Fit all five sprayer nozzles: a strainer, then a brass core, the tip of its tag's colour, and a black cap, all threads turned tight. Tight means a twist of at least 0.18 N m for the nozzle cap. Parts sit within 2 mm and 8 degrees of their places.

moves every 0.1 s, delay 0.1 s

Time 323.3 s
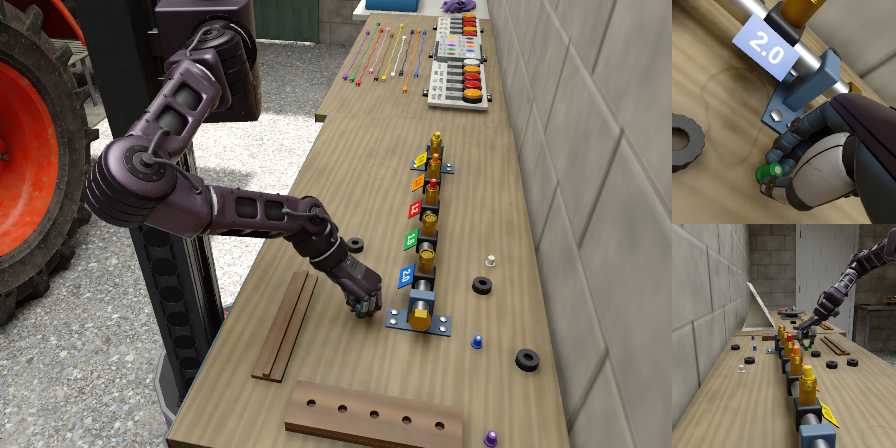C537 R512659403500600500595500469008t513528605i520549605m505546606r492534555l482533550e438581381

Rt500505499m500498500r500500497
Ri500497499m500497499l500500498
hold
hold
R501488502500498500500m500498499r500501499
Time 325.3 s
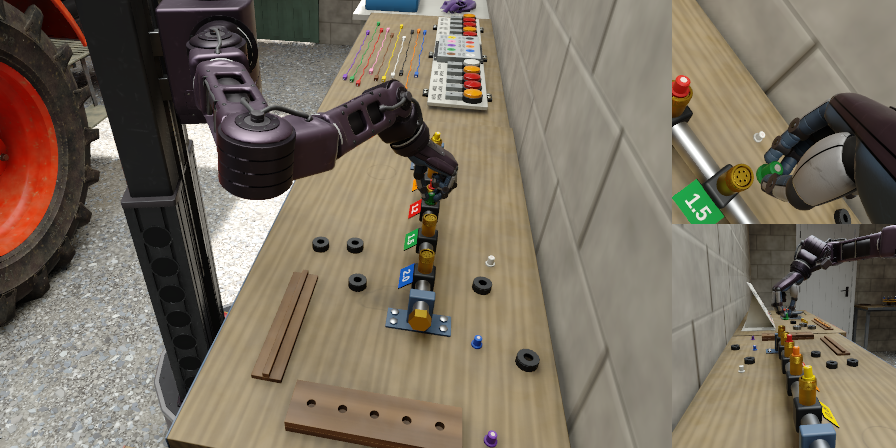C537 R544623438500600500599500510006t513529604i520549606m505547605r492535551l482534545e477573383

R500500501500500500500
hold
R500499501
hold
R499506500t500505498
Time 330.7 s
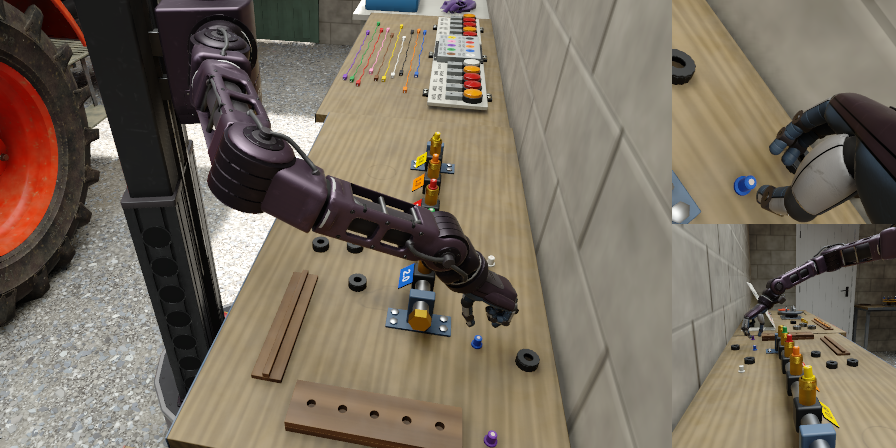C537 R558649386500600500599500512025t512520604i520558605m505558605r492534556l482533550e475577382

R501520501t500503500i500498500m500498500r500500499
R500517502t500504500i500498500m500498500r500500498l501501498
R499511501t500501500i500499500m499500500r499500500l500501500
R499506501t500504499i499497499m500498499r500500499l500500499
R499503501t500498500i500501500m500500501r500500501l500500501
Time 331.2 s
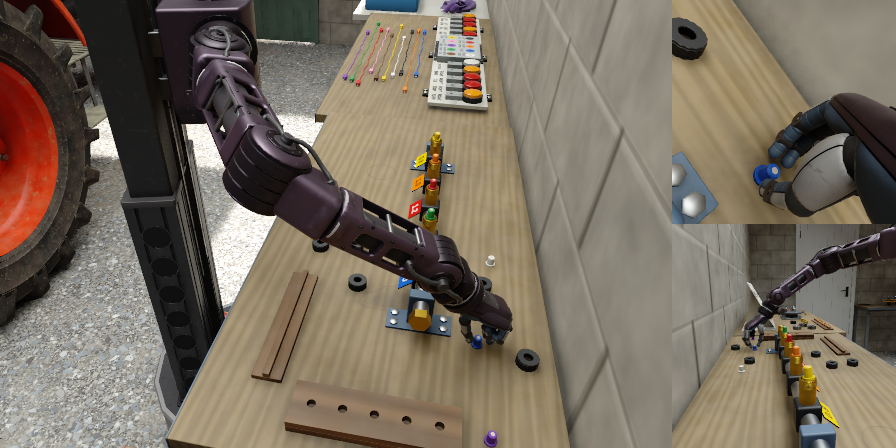C537 R558658386500600500599500512017t513525604i520555605m505555605r492534554l482533549e479579384

Rt500498501
Ri500501501m500501501r500500501l500500501
Rt500503501i500496501m500495500
Rt500505500i500495500m500494500
Rt500506500i500494500
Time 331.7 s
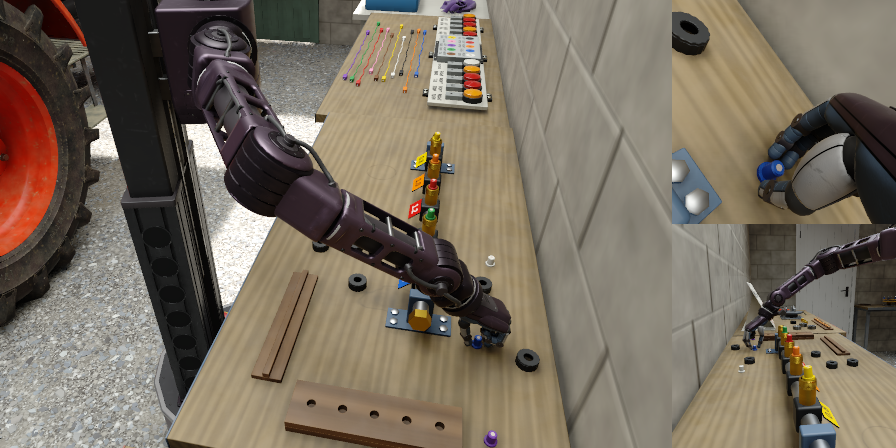C537 R558659386500600500599500512016t513525605i520553606m505553606r492534555l482533550e480579384

Rt500506500i500493500m500494500
Rt500505500i500494500m500494500
Rt500500499i500499499m500494499
Rt500505498i499496498m500498498
Rt501510497i499495498m500498498r500500498l500500499
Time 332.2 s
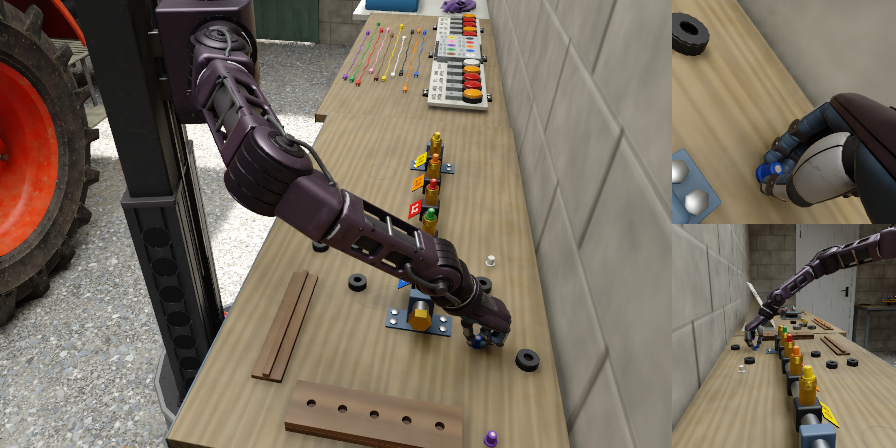C537 R558659386500600500599500512007t512528605i520548606m505546606r492534555l482533550e480579384

Rt501509498i499496499m500500499l500500498
Rr500500497
Rt501506498m500498499l501500498
Ri499495499r500500498
hold
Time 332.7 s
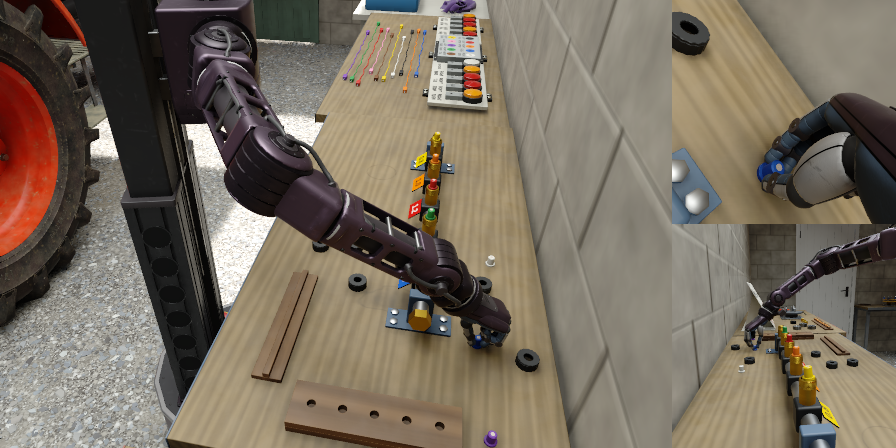C537 R558659386500600500599500512006t512530605i520549606m506547605r492534552l482533547e480579384

hold
R499489503
R497478505r500501499l500501499
R492466511
R486460518t502507498i499495498
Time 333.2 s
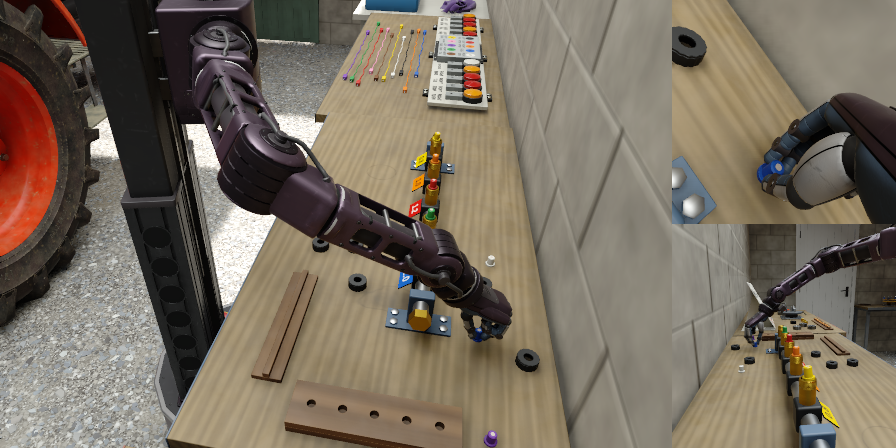C537 R558654387500600500599500512006t512529605i520548606m506547605r492534551l482534546e478578383

R482458525
R479458529t502508498m499497499r500500499l500500499
R477460532
R476462533
R476467533i499494498m500498499
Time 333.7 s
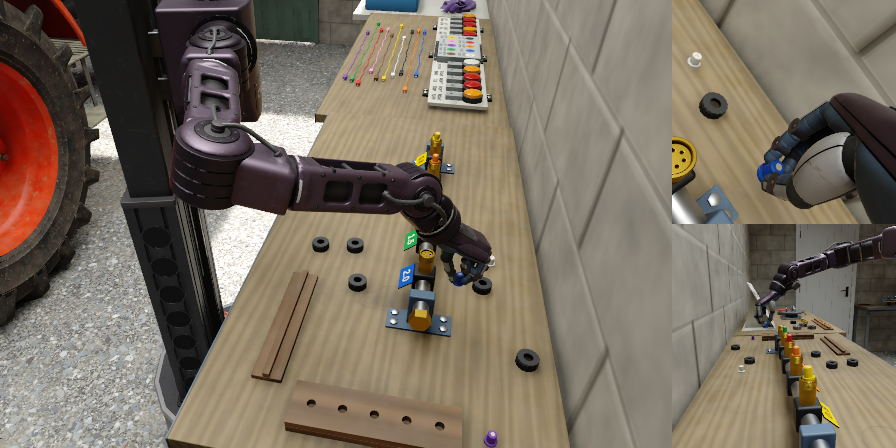C537 R548634400500600500599500512005t513530605i520548606m505546605r492535550l482534545e464574380

R477473532
R481483527
R486491521
R492497512
hold
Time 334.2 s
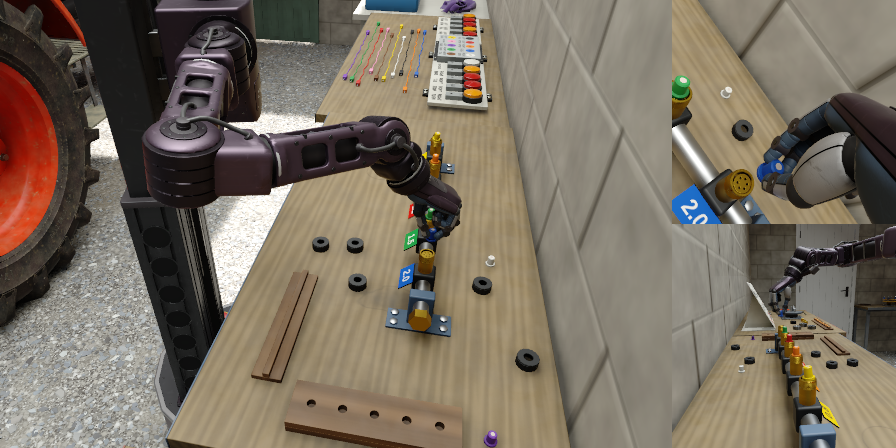C537 R539624412500600500599500512005t513530605i521548606m505546605r492535550l482534545e457573379

hold
hold
hold
R500512501
R499523501
R499523500
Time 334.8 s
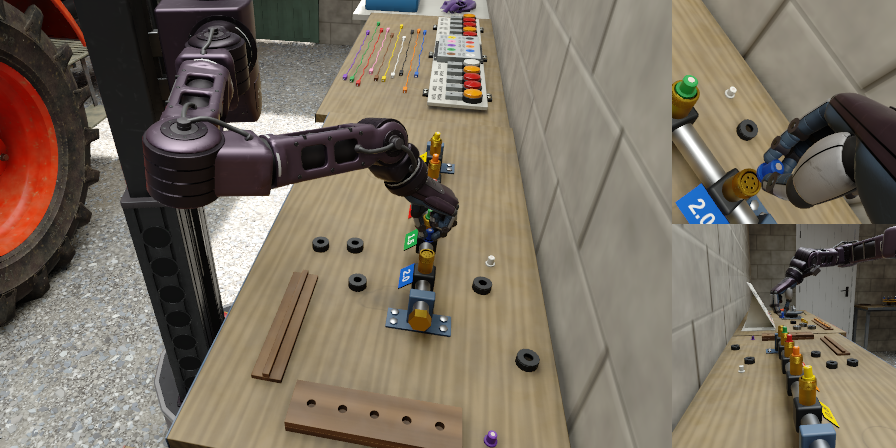C537 R539626413500600500599500512005t513530605i521548606m505546605r492535550l482534545e457573379

R500515500
R500508501
R500505502t501505499i498495499m500499500
Rt500502500i499498500
Rt500499500i500501500m500501500
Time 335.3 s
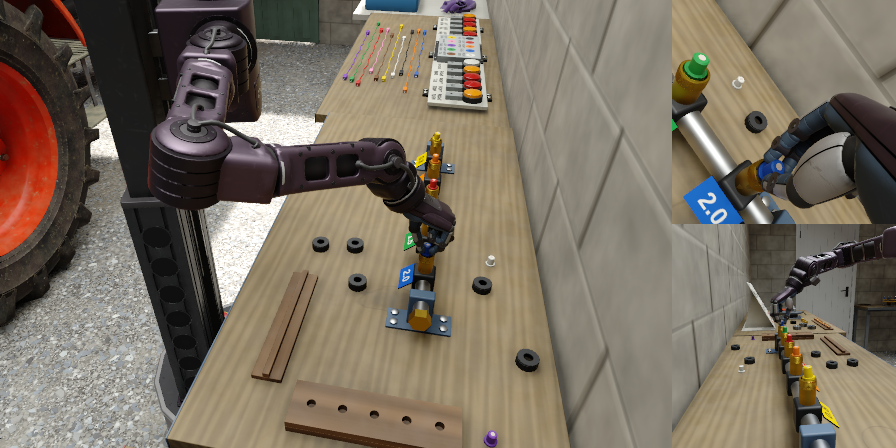C537 R539633413500600500599500512005t512530605i521548606m505547605r492535550l482534545e458573379

Rt501497500i501504500m500503500
Rt501495500i501506500m500506500
Rt501491500i501511500m500511500r500500502l500500501
Rt500494500i499506499m500509500
Rt500497500m500505500
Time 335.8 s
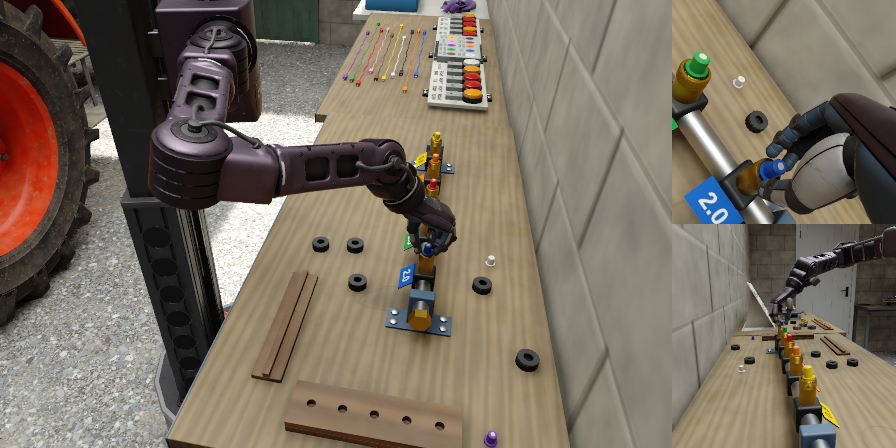C537 R539633413500600500599500512020t513523605i522557606m505554605r492534551l482534546e458573379

Ri499499499r500500502l500500501
Rm500499500l500500501
Rl500500501
Rr500500502l500500501
Rl500500501
Rr500499502l501499503
hold
Rl500500501
R500495501500503500500t500489499i500511500m500512500l500500501
R500487501500507500500
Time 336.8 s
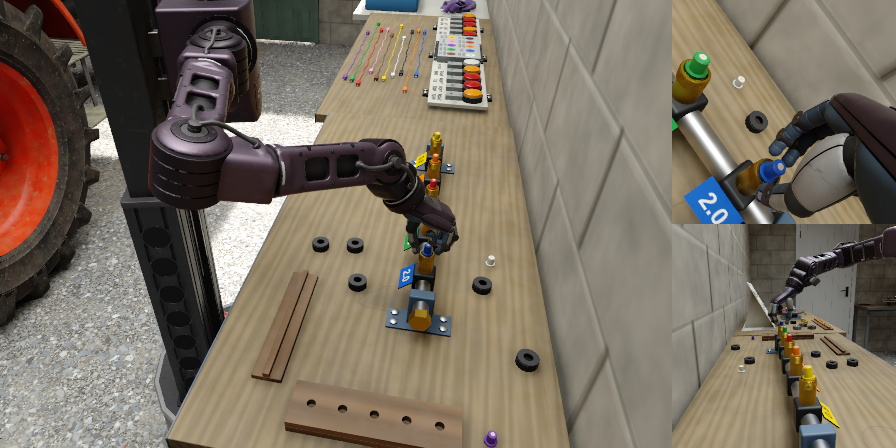C537 R539633413500600500599500512023t513522605i520557605m505557605r492533555l482533550e458573379

R501480499500511500500
R504476496500515500500t500496500
R511480491500517500500
R519488484500519500500
R526498478499519500500
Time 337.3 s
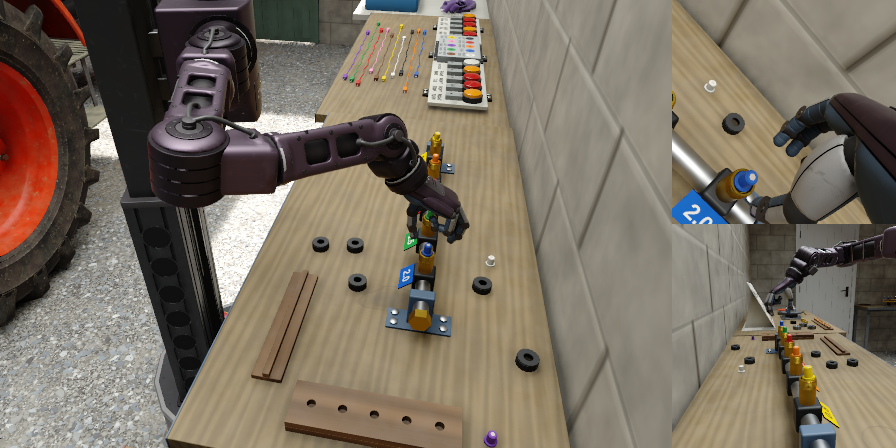C537 R540624411500600500600500492045t513511604i520568605m505568605r492533555l482533550e459573379

R531507473499519500500
R533514471500518500500
R533518470500518500500
R531521471499518500500e531501508
R531523472499519499500e533502510
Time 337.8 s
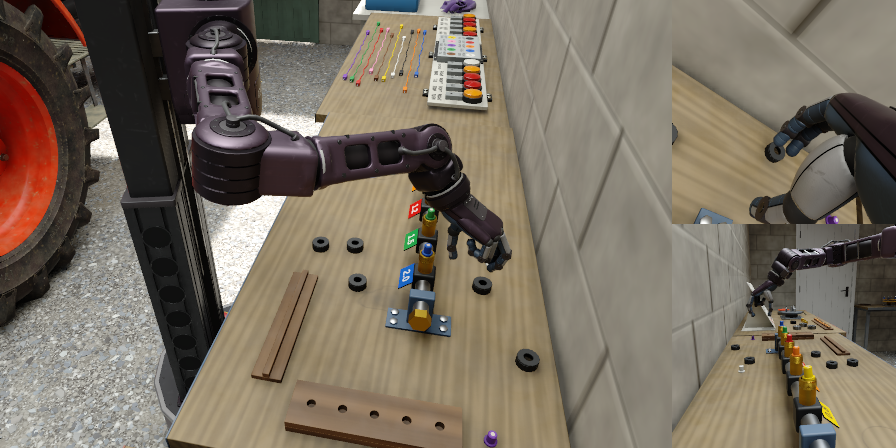C537 R555628397499600501592501461045t513511604i520568605m505568605r492533555l482533550e471573381

R530525473499518499500e534502512
R530527473499518499500e534506515
R527527475499518500500e536510518
R524527479499519500500
R518524484499517500500
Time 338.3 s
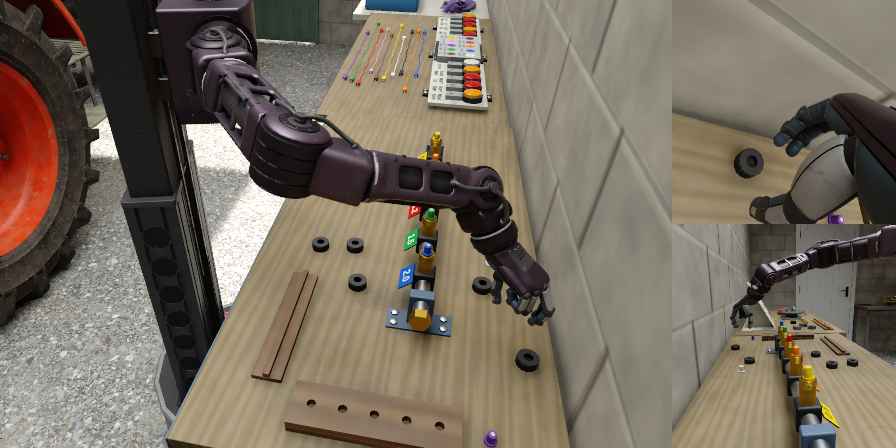C537 R570640383500600500575500434045t513511604i520568605m505568605r492533555l482533550e488575387

R513519489499514499500
R507512493500510499500
R502505497
hold
R499499501499500500500
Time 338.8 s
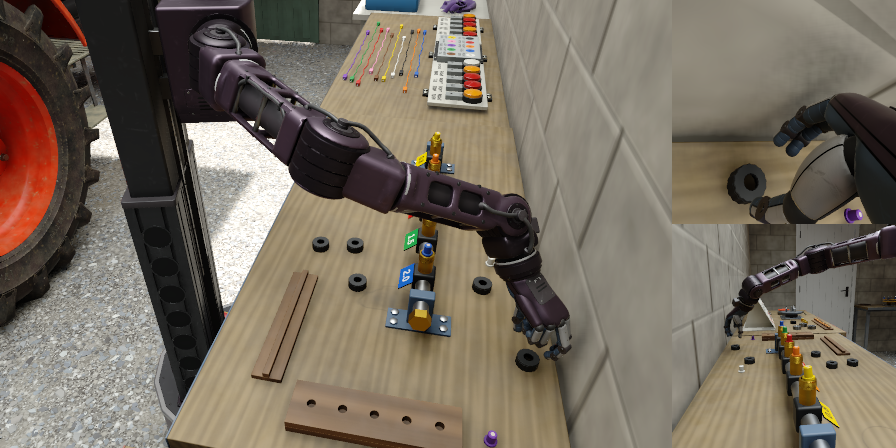C537 R576649377500600501560500420045t513511604i520568605m505568605r492533555l482533550e498580394

hold
hold
R500508501t500502500i499499500
R499517501t500507500i499497500m500497500r500500499l500500499
R499523501t500501500i499500500m500499500r499500500
